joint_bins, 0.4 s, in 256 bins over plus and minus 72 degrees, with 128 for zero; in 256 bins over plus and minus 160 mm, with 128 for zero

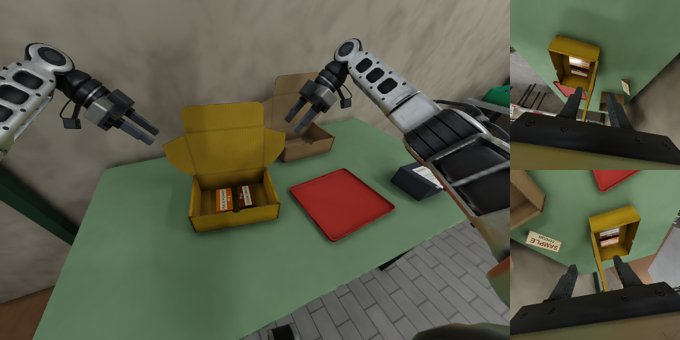R joints 81 35 -54 50 102 -101 -69, 573 -231 1019, -2 62 -79, -100 2 4, 65. L joints 81 28 -51 49 98 -100 -67, 582 175 1019, -4 -61 -79, 100 -1 -4, 44. Torso joints 373. Base. Head -12 41. Camera 123 -17 1254, 74 -16 -66, -21 -98 0

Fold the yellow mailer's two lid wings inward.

126 128 128 131 128 130 129 71 126 128 128 131 128 130 129 70 128 128 128 128 128 128
